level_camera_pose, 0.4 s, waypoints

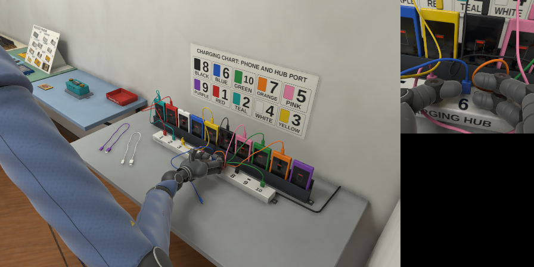R 54 753 981, 56 21 80, 82 -4 -57, 15, tips 0 -19 158, 15 18 160, -15 18 160. Base. Camera 1661, 0 54 84, 100 -1 0
R514688495556521580582496443015t500500500i500500500m500500500 B500500500

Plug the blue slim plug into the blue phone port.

R522681481536526590593483467016t500499501m500500501
